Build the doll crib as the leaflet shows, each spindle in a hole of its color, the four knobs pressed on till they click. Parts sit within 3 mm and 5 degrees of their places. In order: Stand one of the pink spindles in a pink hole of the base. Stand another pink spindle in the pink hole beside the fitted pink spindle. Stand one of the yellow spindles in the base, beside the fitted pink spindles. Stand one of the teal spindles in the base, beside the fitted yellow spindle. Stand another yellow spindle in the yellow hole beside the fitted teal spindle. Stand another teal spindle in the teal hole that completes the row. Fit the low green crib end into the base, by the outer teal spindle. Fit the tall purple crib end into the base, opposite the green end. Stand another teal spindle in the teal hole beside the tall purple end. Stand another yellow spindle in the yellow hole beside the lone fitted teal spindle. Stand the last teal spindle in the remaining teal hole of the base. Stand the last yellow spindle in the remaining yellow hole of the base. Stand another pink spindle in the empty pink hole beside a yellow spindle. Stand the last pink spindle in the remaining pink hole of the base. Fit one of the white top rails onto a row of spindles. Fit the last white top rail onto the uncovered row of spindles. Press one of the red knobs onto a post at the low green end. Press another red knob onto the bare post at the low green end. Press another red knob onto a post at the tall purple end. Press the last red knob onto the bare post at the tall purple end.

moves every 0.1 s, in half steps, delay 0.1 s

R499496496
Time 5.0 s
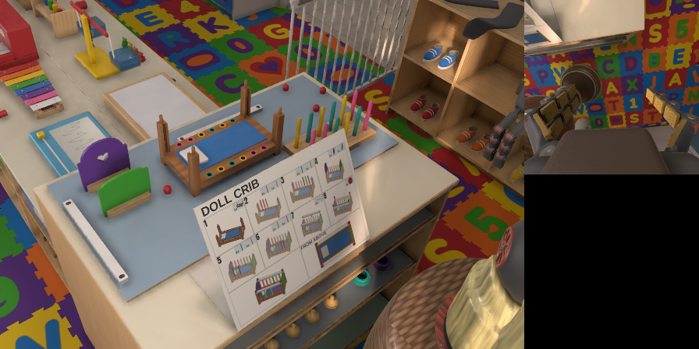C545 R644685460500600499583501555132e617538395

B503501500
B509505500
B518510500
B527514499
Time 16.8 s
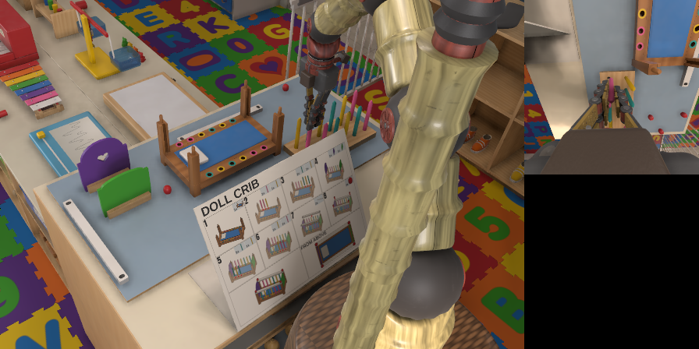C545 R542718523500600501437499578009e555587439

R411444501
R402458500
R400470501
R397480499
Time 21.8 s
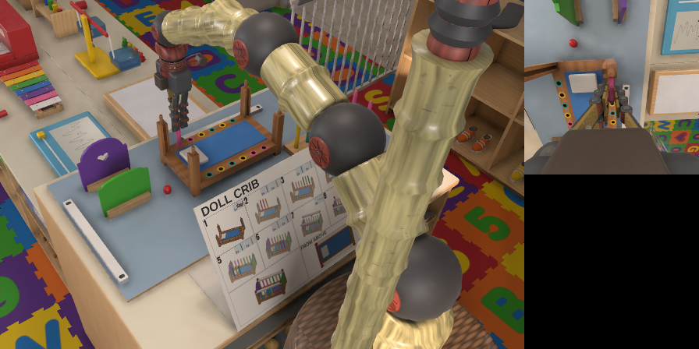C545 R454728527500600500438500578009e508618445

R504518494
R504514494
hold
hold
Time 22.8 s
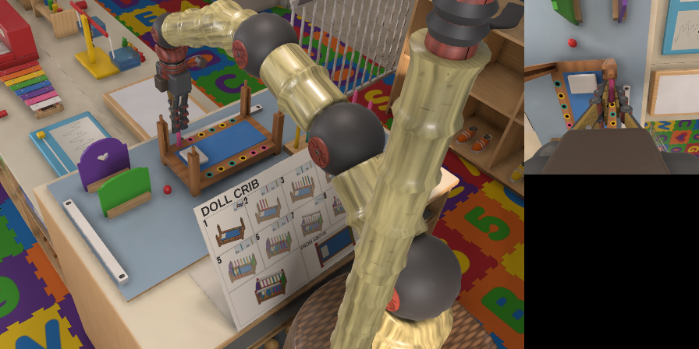C545 R454730527500600500438500578009e508619445

hold
R503496497
hold
R503492497
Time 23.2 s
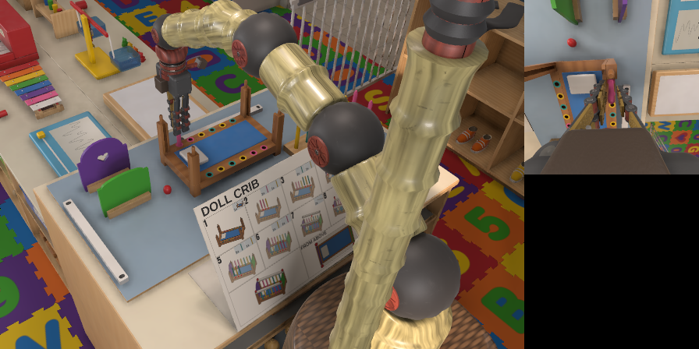C545 R454730527500600500438500578021e508618445

R504484499
R504472499
R504448499
R506430498
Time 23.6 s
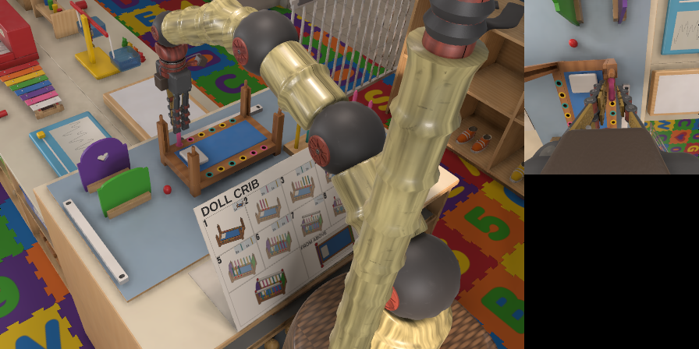C545 R454727526500600501438500578021e509616445

R516414498
R532412499498500501509
R558426502
R584448503
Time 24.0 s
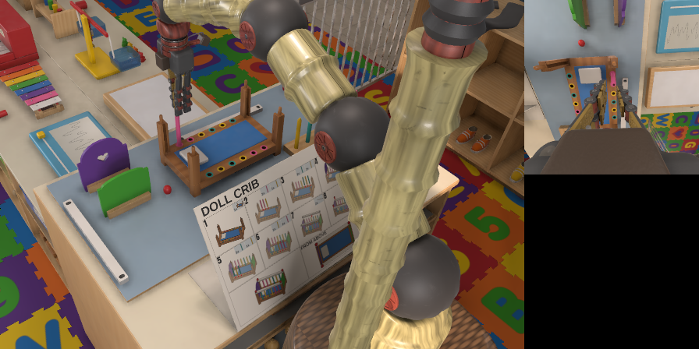C545 R457711526500600501438499578021e513607442

R601466503
R608480503
R610490502
R610496504
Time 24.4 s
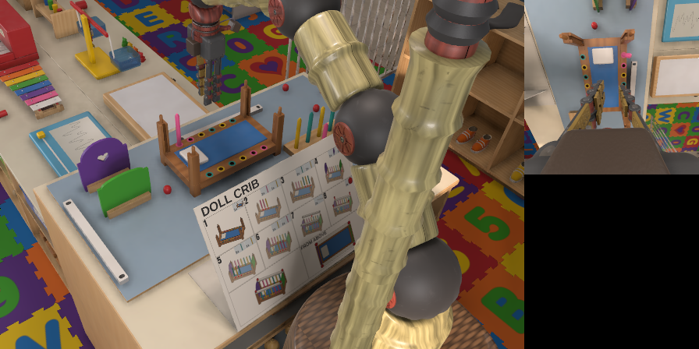C545 R477703527499600500438499578030e524596439

R611500501501500497500
R611502501
R610504502
R608506503
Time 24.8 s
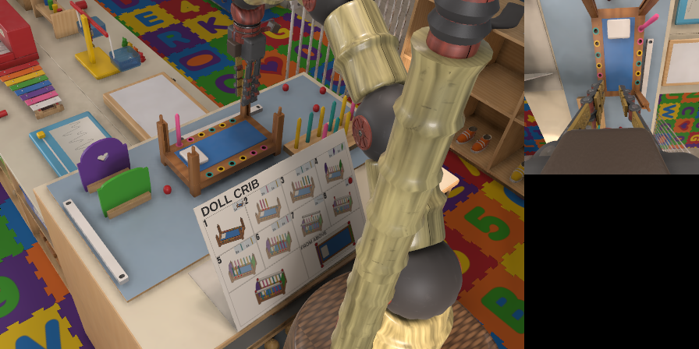C545 R501704528500600501438499578030e536589438

R608510503
R609512500
R607514501
R607518501
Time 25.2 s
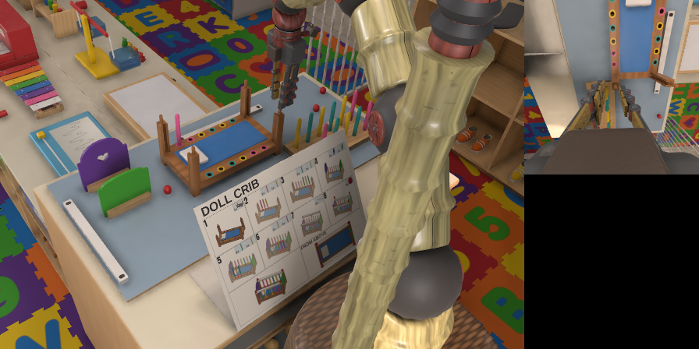C545 R525706529500600500437499578030e547587438

R603524502
R598532500
R578544499
R555554499
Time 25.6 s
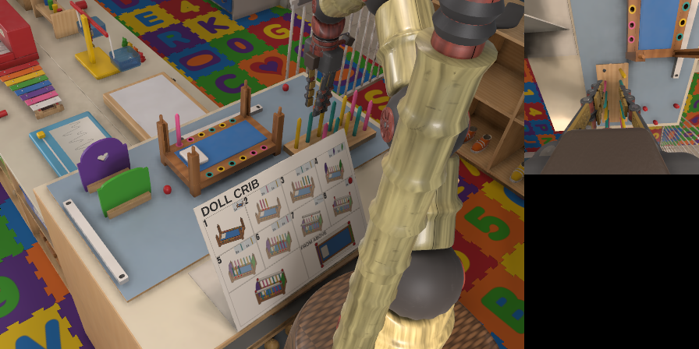C545 R548712530499600500437499578030e557588440

R529562498
R508564499
R499560498
R499554496
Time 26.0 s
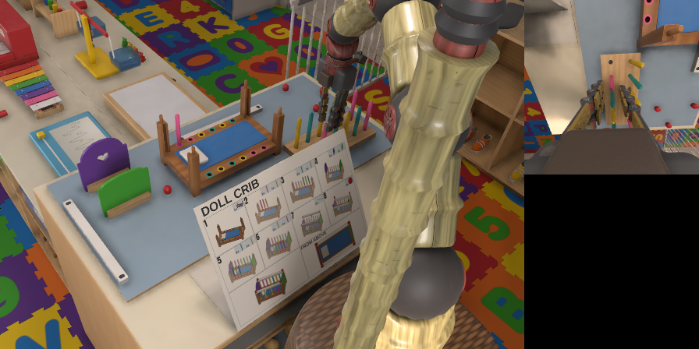C545 R556726531500600500437500578030e561594445

R501536497
R501520497
hold
R499498496
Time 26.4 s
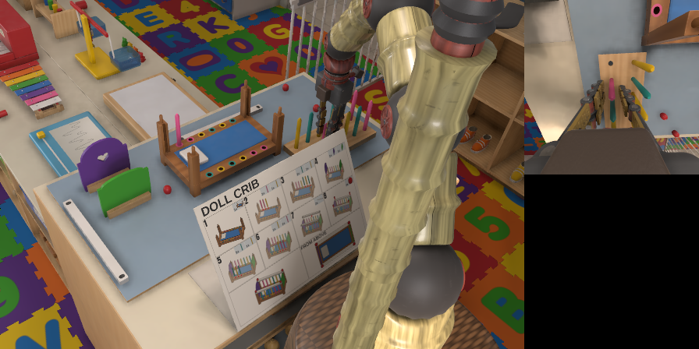C545 R556735531500600500437500578030e560599448

hold
hold
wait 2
R497496497
hold
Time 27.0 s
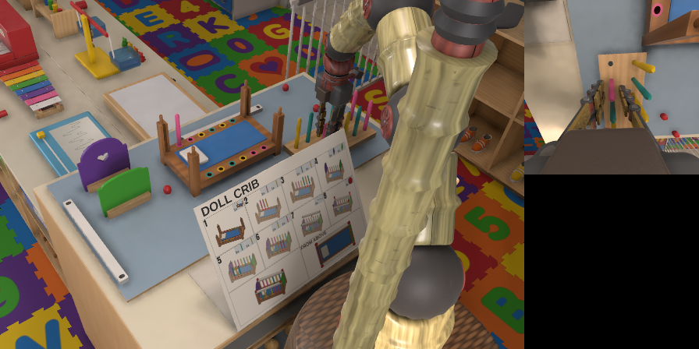C545 R556736530500600500438500578030e560599449

R497496497
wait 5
R499496496500500500470
hold
hold
hold
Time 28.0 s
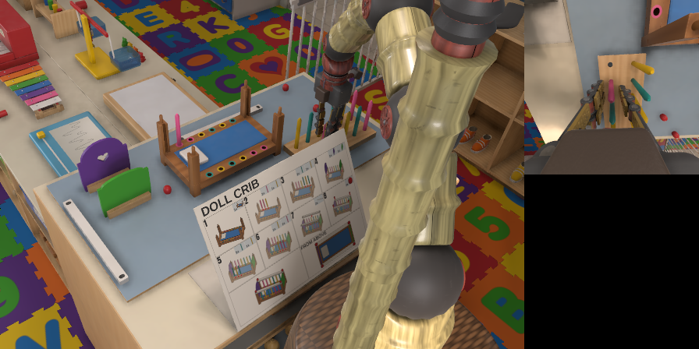C545 R555736530500600500438500578030e560599449

R501496497
hold
hold
hold
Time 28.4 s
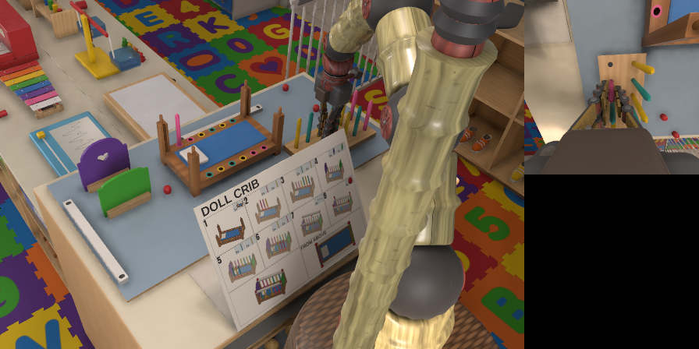C545 R555736530500600500438500578010e560599449

hold
hold
R499490498
R499480498
